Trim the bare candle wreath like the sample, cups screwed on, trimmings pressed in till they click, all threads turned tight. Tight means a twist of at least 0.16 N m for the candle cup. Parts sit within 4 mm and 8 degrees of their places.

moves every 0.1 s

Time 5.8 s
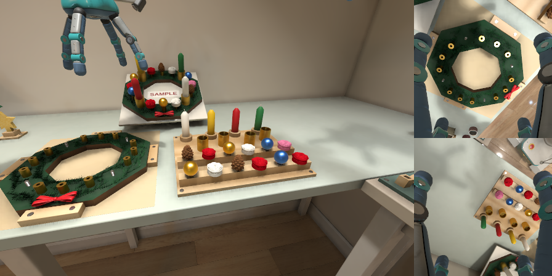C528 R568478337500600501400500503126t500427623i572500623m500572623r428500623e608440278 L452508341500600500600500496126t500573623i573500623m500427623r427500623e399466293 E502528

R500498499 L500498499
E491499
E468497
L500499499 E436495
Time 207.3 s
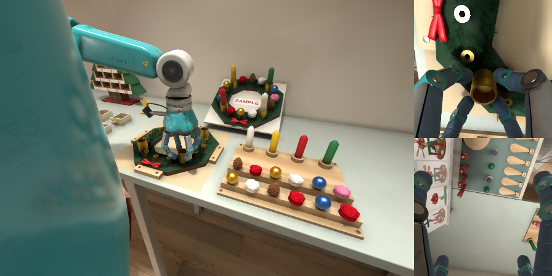C531 R629476233501600500445500584126t500427623i572500623m500572623r428500623e605442168 L487569346500600500443500582034t500524624i524500623m500476623r476500623e417496345 E557531

L499499500501470500500
L499499500500489500500
hold
hold
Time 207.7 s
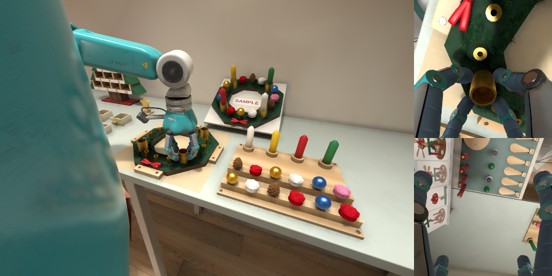C531 R629476233501600500445500584126t500427623i572500623m500572623r428500623e605442168 L487569346500600500423500564034t500524624i524500623m500476623r476500623e416498344 E557531

L500498499500502500500t500495500i495500500m500504500r504500500
L500498499500503500500t500494500m500505500r505500500
L500499500500506500500t500494500i494500500m500505500r505500500
L499499500500510500500t500494500i494500500m500505500r505500500
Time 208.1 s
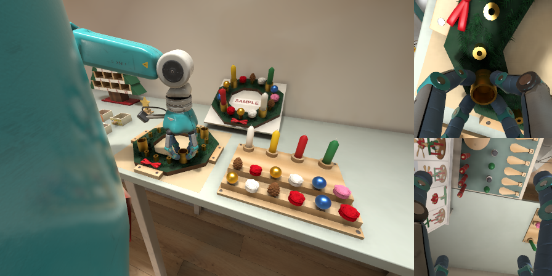C531 R629476233501600500445500584126t500427623i572500623m500572623r428500623e605442168 L487569346500600500426500568026t500519624i519500623m500480623r480500623e416498345 E557531

L499499500500514500500t500499500i494500500m500505500r501500500
L500499499500520500500t500495497i495500497m500506497r506500497
L500499499500532500500t500491495i488500494m500513494r513500494
L500499500500543500500t500486492i482500489m500518490r519500490
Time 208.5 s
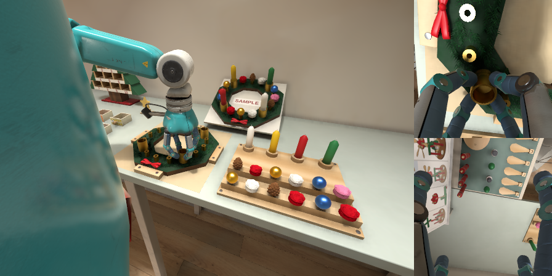C531 R629476233501600500445500584126t500427623i572500623m500572623r428500623e605442168 L487569346500600500452500588023t500518624i517500623m500482623r481500623e417495346 E557531

L500499500499548500500t500486493
L500498499499550500500
L499498499500550500500i483500491
L499498499500550500500
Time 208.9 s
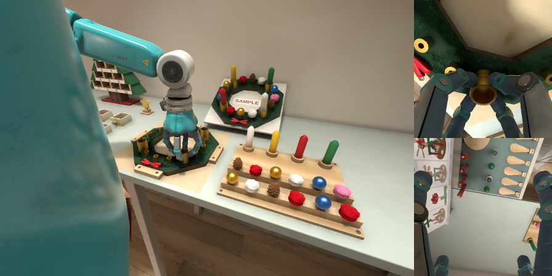C531 R628477233501600500445500583126t500427623i572500623m500572623r428500623e604443167 L485570345500600500523500597022t500517623i517500623m500482623r482500623e417492346 E557531

L499498499499550500500
L499498499499550500500
L499498499500550500500
L499498499500550500500
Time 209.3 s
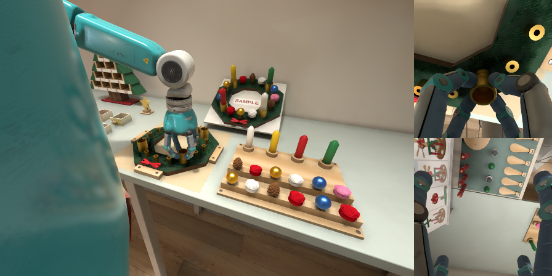C531 R629476233501600500445500584126t500427623i572500623m500572623r428500623e605442167 L487569346500600500579500562022t500517623i517500623m500482623r482500623e420488349 E557531

L499498499499550500500
L499498499499549500500
L499498499500550500500
L498498499500550500500
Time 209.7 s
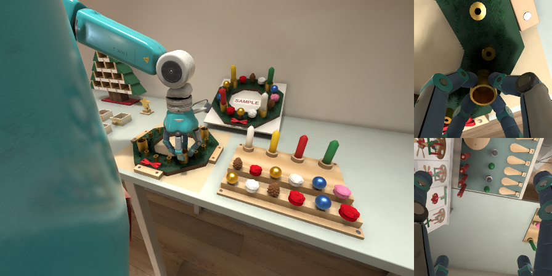C531 R629476233501600500445500584126t500427623i572500623m500572623r428500623e605442167 L487569346500600500598500482022t500517623i517500623m500482623r482500623e421485350 E557531

L498498499500550500500
L498498499500548501500
L498498499500539501500
L498498499500530500500
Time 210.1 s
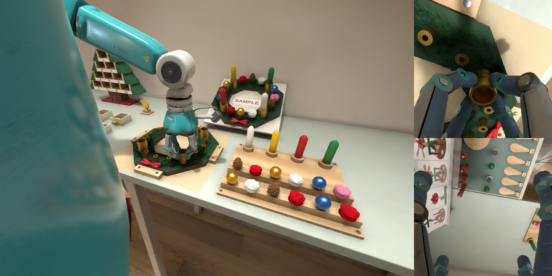C531 R630476233501600500445500584126t500427623i572500623m500572623r428500623e605442168 L487569346500600500565500424022t500517623i517500623m500482623r482500623e422483351 E557531

L498498500500526500500
L498498500500524500500
L498498500500524501500
L498498500500524501500
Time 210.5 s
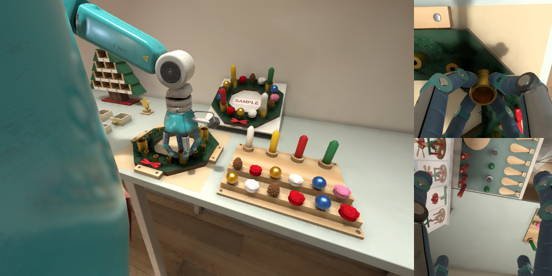C531 R630476233501600500445500584126t500427623i572500623m500572623r428500623e605442168 L487569346500600500531500405022t500517623i517500623m500482623r482500623e422482351 E557531

L498498500500524500500
L498498500500525500500
L498498500500525500500
L498498500500524501500
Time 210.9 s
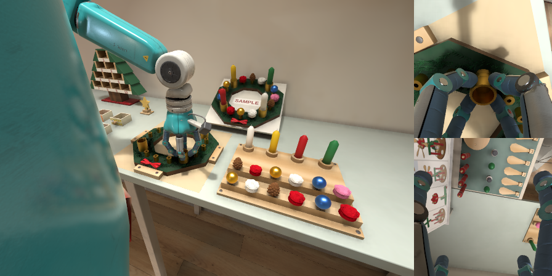C531 R629476233501600500445500584126t500427623i572500623m500572623r428500623e605442168 L487569346500600500499500400022t500517623i517500623m500482623r482500623e423481351 E557531

L498498500500524501500
L498498500500524500500
L498498500500525500500
L499498500500524500500
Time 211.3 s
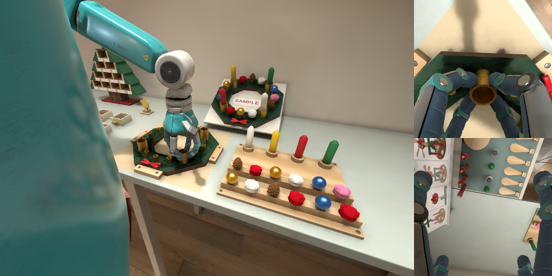C531 R629476233501600500445500584126t500427623i572500623m500572623r428500623e605442168 L487569346500600500459500409022t500517623i517500623m500482623r482500623e423480352 E557531

L499498500500518500500
L499499499500500500500m499519490
hold
hold
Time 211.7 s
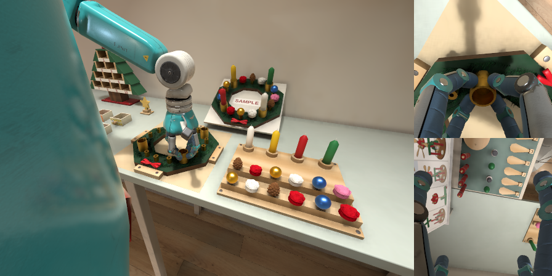C531 R629476233501600500445500584126t500427623i572500623m500572623r428500623e605442168 L487569346500600500451500413022t500516623i516500623m500481623r481500623e423480352 E557531

Lt500489494m499519490
hold
Lt500489495i484500492m499519491r517500492
L499498501t500495498i492500497m500509496r508500497
Lt500501500i500500501m500500501r500500501
L499497500t500501500i501500500m500499500r499500500
L499497500t500502499i502500499m500497499r497500499
L500494500t500503499i503500499m500497499r496500499
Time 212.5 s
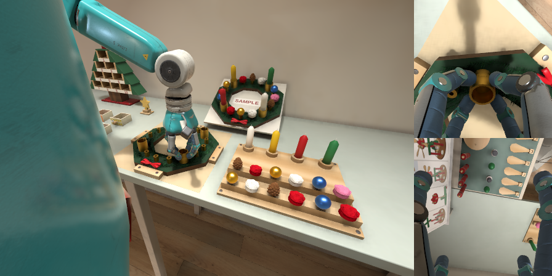C531 R629476233501600500445500584126t500427623i572500623m500572623r428500623e605442168 L487569346500600500451500413027t500519623i519500623m500478624r479500623e423480352 E557531

L500489500t500506500i505500500m500495500r495500500
L502482498500497500500i505500500m500498500r497500500
L505475496500492500500m500499500
L513471491500486500500
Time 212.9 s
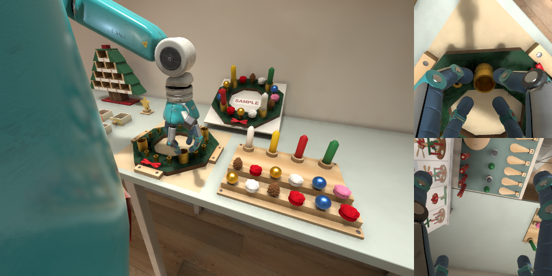C531 R629476233501600500445500584126t500427623i572500623m500572623r428500623e605442168 L488562345500600500456500410036t500524623i524500623m500475623r475500623e423476352 E557531

L524472483500480500500
L535477475500477500500
L544482470500476500500
L548487467500476500500
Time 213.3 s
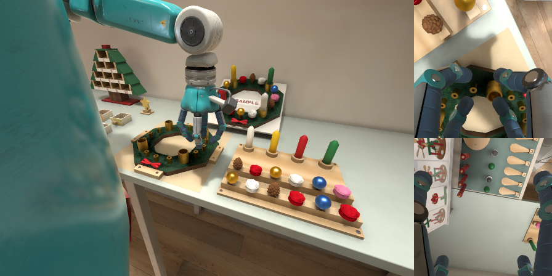C531 R628477233501600500445500583126t500427623i572500623m500572623r428500623e604443167 L500552335500600500488500401036t500524623i525500623m500475623r475500623e432484354 E557531

L549492466500476500500
L544496469500476500500
L537498474500476500500
L527500480500479500500
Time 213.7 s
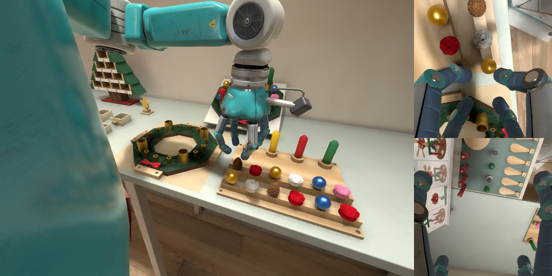C531 R629476233501600500445500584126t500427623i572500623m500572623r428500623e605442168 L521550322499600500523500403036t500524623i525500623m500475623r475500623e456498354 E557531

L519500486501483499500
L511500492501489499500
L504499497500495500500
L500499499
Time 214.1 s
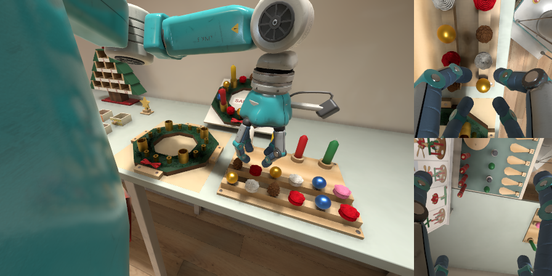C531 R630476233501600500445500584126t500427623i572500623m500572623r428500623e605442168 L527550318500600500540501408036t500524623i525500623m500475623r475500623e464501352 E557531

hold
hold
L499505499
L499514499
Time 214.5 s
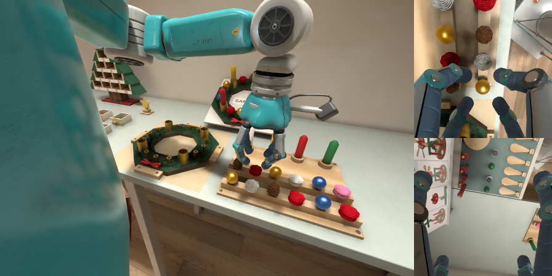C531 R629476233501600500445500584126t500427623i572500623m500572623r428500623e605442168 L527552318500600500540500408036t500524623i525500623m500475623r475500623e463502352 E557531

L499523499
L499530500
L499531500
L499527499
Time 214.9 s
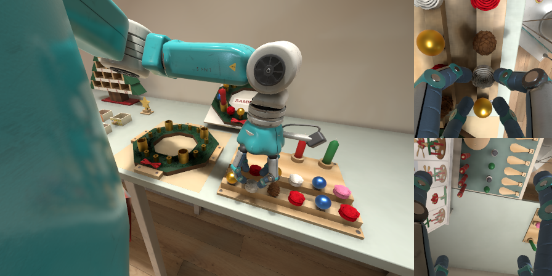C531 R629476233501600500445500584126t500427623i572500623m500572623r428500623e605442168 L527565318499600500540500408036t500524623i525500623m500475623r475500623e462507350 E557531

L499520499
L499512500
L499505500
L499501499
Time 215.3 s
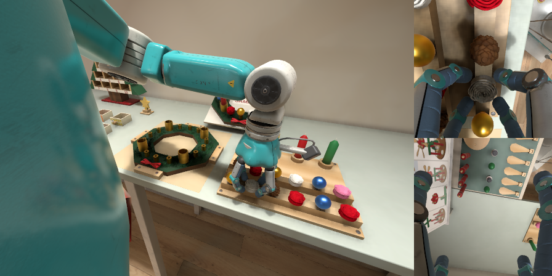C531 R629476233501600500445500584126t500427623i572500623m500572623r428500623e605442168 L527570318500600500540500408036t500524623i525500623m500475623r475500623e462510349 E557531

hold
hold
Lt500499500i499500500m500501500
L500498500500499500500t500495500i495500500m500505500r504500500
L500498500500498500500
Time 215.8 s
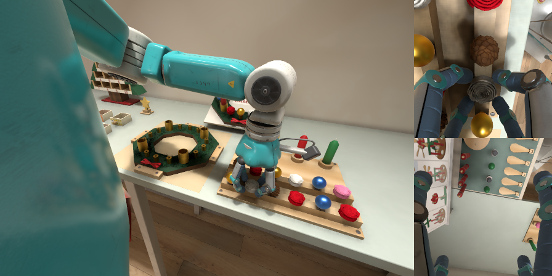C531 R629476233501600500445500584126t500427623i572500623m500572623r428500623e605442168 L527570318500600500541500409031t500522623i523500623m500478623r477500623e462510349 E557531

L500499500500497500500t500495500i495500500m500505500r504500500
L499499500500497500500t500495500i495500500m500505500r504500500
L499499499500497500500t500500499i495500500m500501500r504500500
L499498499500497500500t500498499i499500499m500502499r501500500
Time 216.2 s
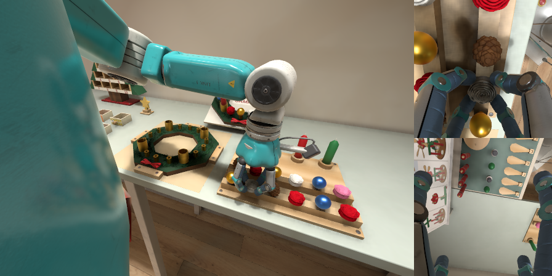C531 R629476233501600500445500584126t500427623i572500623m500572623r428500623e605442168 L527570318500600500545500411027t500520623i520500624m500479624r480500623e462511348 E557531

L499493499t500494497i492500496m500509496r507500497
L499487500t500489496i486500493m500516493r513500494
L500478500t500486494i481500491m500520490r518500491
L497472501
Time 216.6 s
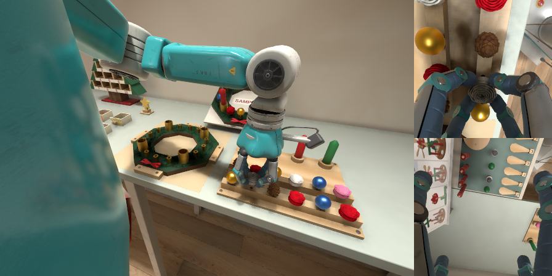C531 R630476233501600500445500584126t500427623i572500623m500572623r428500623e605442168 L527563318500600500546500411022t500517623i518500623m500482623r481500623e462508350 E557531

L484472507500497500500m500518491
L470475515500494500500
L459482521500492500500
L454489523500490500500
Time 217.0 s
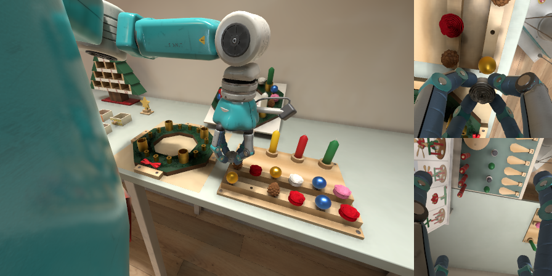C531 R629476233501600500445500584126t500427623i572500623m500572623r428500623e605442168 L513555325500600500554500416021t500517623i518500623m500482623r481500622e450499354 E557531

L452494524500488500500
L452496524500488500500
L452497525500488500500
L453498524500488500500
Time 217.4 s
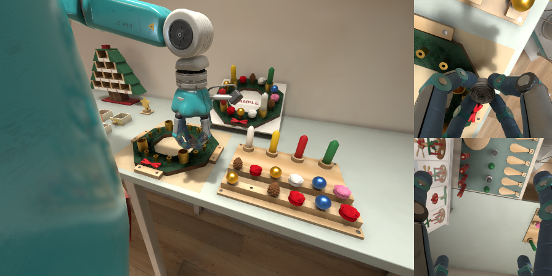C531 R629476233500600500445500584126t500427623i572500623m500572623r428500623e605442168 L493554336500600500569500428020t500516623i518500623m500483623r482500622e427483353 E557531

L457498521500488500500
L464499518501489500500
L473500514501491500500
L481500510500492500500
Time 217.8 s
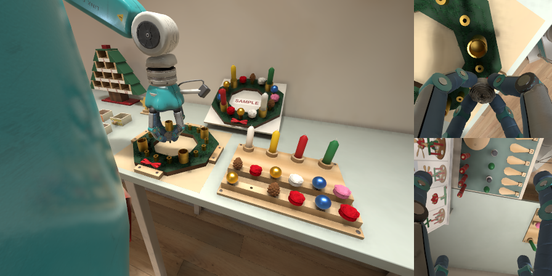C531 R629476233501600500445500584126t500427623i572500623m500572623r428500623e605442168 L479554344500600500579500439020t500516623i517500623m500483623r482500622e417464348 E557531

L490500505
L496499501
L499499500
hold
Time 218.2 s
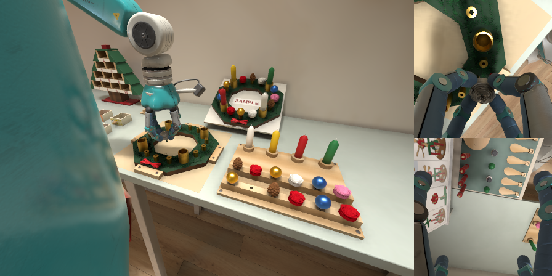C531 R629476233501600500445500584126t500427623i572500623m500572623r428500623e605442168 L477554345500600500581500441020t500516623i517500622m500483623r482500622e416461347 E557531

hold
hold
L500510499
L500521499
L499526500
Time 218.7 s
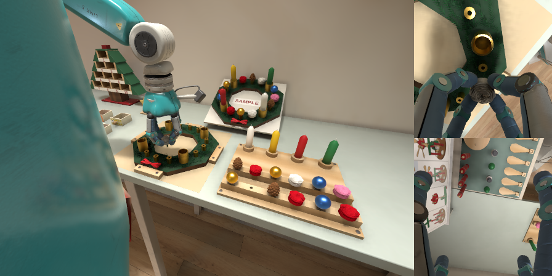C531 R629476233501600500445500584126t500427623i572500623m500572623r428500623e605442168 L477559345500600500581500441020t500516623i517500622m500483623r482500622e416466348 E557531

L499524500
L499517499
L500509499
L500503500
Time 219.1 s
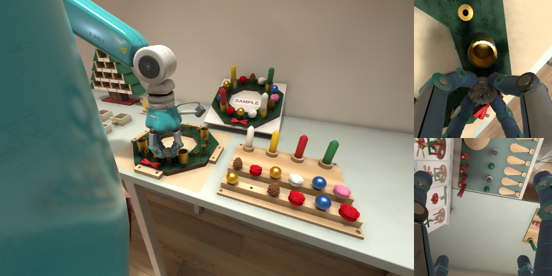C531 R629476233501600500445500584126t500427623i572500623m500572623r428500623e605442168 L477567345500600500581500441022t500517623i518500623m500482623r482500622e416475348 E557531

hold
hold
Lt500492496i488500494m500512495r511500495
L499501500
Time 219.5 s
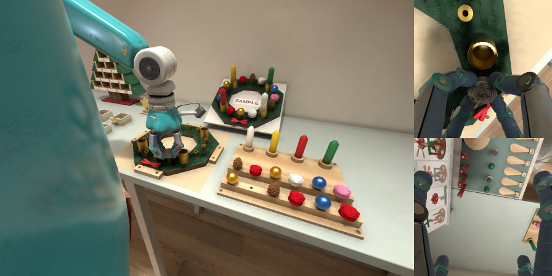C531 R629476233501600500445500584126t500427623i572500623m500572623r428500623e605442168 L477567345500600500581500441024t500518623i518500623m500481623r481500622e416475348 E557531

L499503500t500491496
L499503499m500513494
L499503499
L500504500
